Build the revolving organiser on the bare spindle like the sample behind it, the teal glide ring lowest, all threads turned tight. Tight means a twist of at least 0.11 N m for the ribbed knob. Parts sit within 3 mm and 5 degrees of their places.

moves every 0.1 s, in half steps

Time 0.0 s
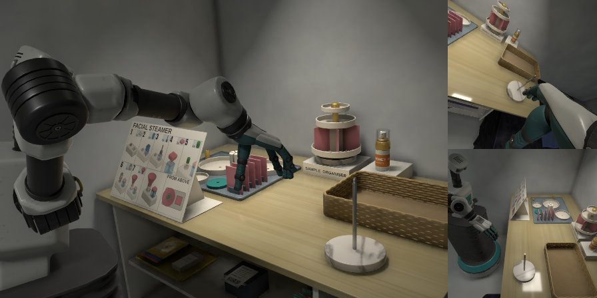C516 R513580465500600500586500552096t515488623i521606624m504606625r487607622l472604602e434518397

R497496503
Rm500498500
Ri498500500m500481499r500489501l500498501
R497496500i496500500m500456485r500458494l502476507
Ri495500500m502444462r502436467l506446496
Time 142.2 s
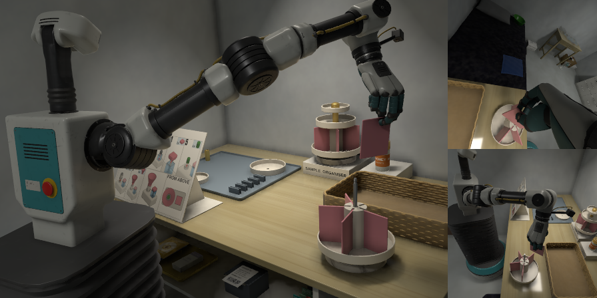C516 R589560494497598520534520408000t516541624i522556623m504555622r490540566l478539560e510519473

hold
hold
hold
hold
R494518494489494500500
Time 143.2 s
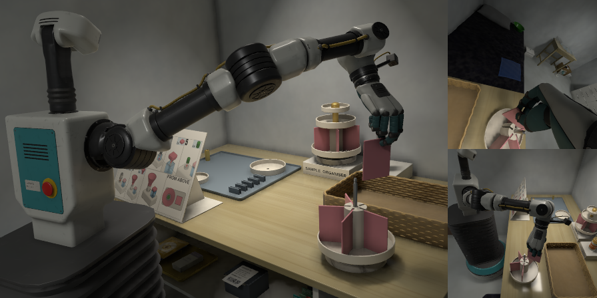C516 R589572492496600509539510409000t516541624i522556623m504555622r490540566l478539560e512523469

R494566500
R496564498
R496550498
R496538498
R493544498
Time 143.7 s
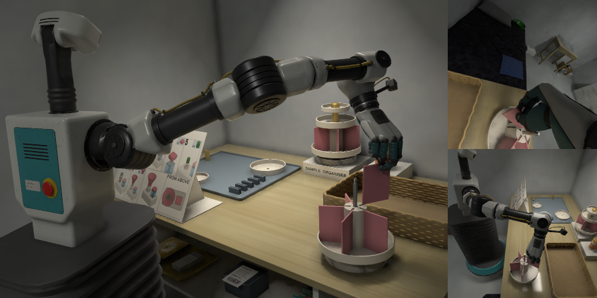C516 R589588492497600509539510409000t516541624i522556623m504555622r490540566l478539560e514529466

R490564498
R490574496
R490574496
R492560497
R492548497501500499500
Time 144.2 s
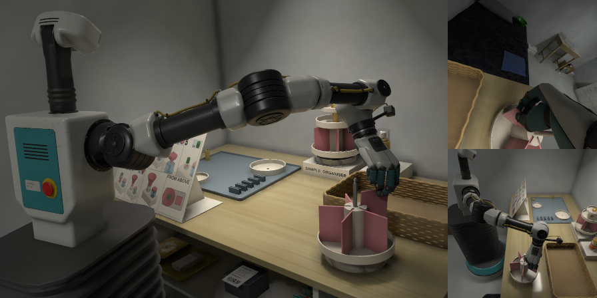C516 R588606491496600509539510409000t516541624i522556623m504554622r490540566l478539560e516536464

R492536497502500496500
R492528497503500494500
R494514497503500494500
hold
hold
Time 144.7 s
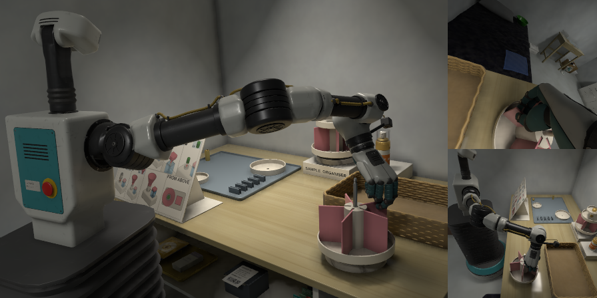C516 R587612491500599511539510409000t516541624i522556623m504554622r490540566l478539560e516539462

hold
hold
hold
R494494497
hold
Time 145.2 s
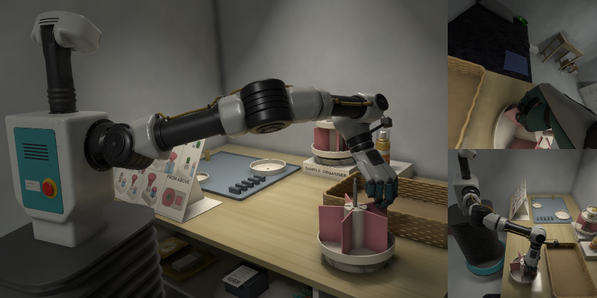C516 R587612491500599511539510409000t516541624i522556623m504554622r490540566l478539560e516539461

hold
hold
Rt500507498i500496499m500497499
Rt499500500i500499500m500499500
Rt500498500i500502500m500502500
Rt500496500i500504500m500504500
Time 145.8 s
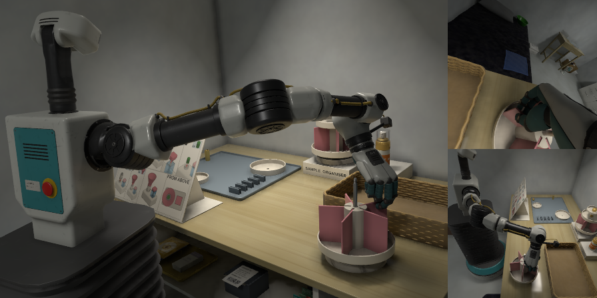C516 R587612491500599511539510409002t516539624i522557624m504555623r490540566l478539560e516539461

Rt500491500i500508501m500508501
Rt499491500i501508501m501507502
Ri501504501m502505502
Ri501500501
R496494498i501499501m501502501
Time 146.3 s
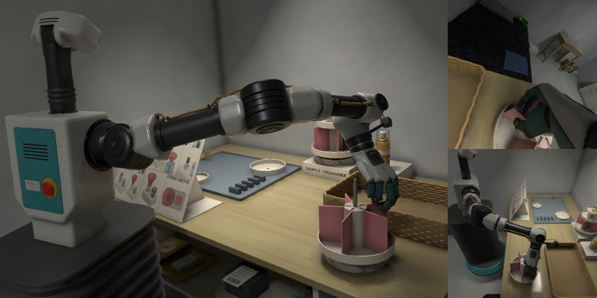C516 R587612491500599511539510409019t515530624i523565625m505563624r490540566l478539560e516539461

R496492498
R496472498
R496436498m501500500
R507418499493496498500
R524432505482492495500
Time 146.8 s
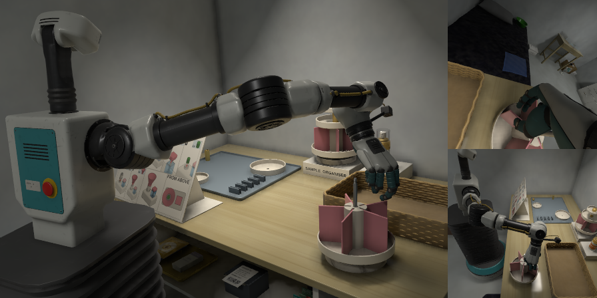C516 R588603491500600510540509409020t515529624i524564625m506564625r490540566l478539560e515536461

R528464509479490495500
R518486510
R506494503
hold
hold
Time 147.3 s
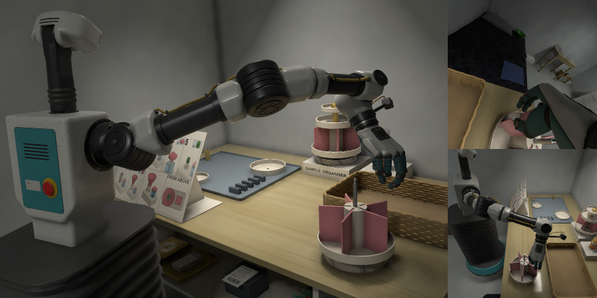C516 R592599492501600500544500410020t515529624i524564625m507564625r490540566l478539560e515531470

hold
hold
hold
R494498500
hold
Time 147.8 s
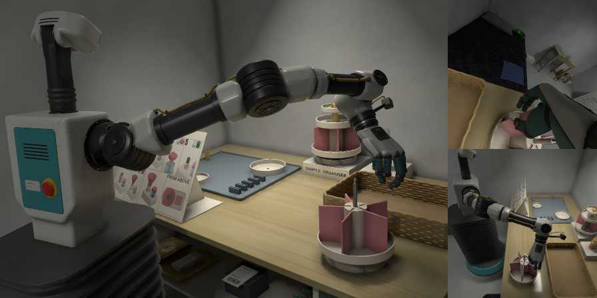C516 R592599492502600500544500410020t515529624i524564625m507564625r490540566l478539560e516531470

hold
hold
hold
B502501506
B505503516
B508504529
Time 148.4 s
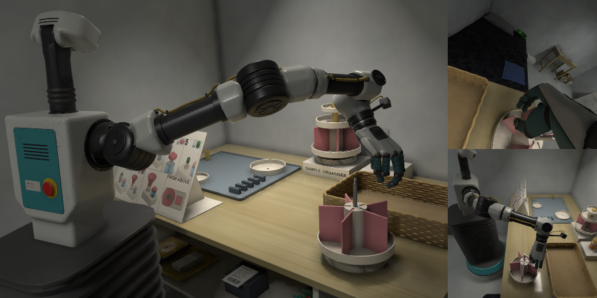C516 R592599496502600501546500411020t515529624i524564625m507564625r490540566l478539560e516531473

B512506540
B515508551
B517510559
B519512568
B521513574
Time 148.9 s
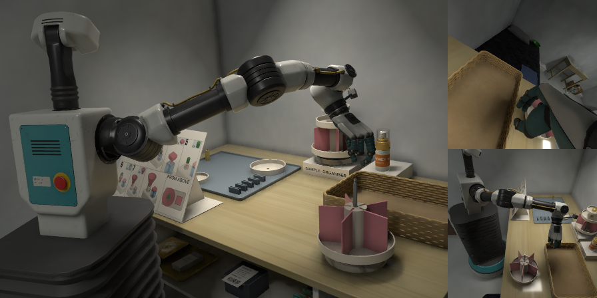C516 R588599538501600501560500420020t515529624i524564625m507564625r490540566l478539560e517531506

B522513576
R497496497 B523514580
B523514580
B522514578
B521513575
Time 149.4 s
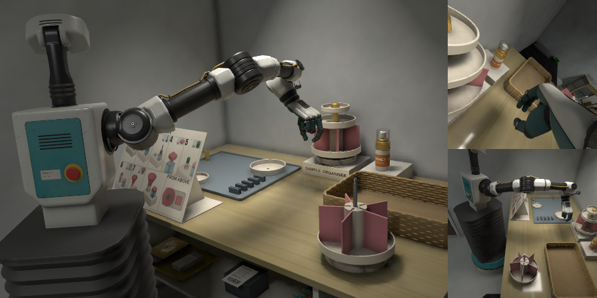C516 R566599605501600501580500440020t515529624i524564625m507564625r490540566l478539560e506531554

B520512570
B518511564
B516509555
B513507546
B510505533
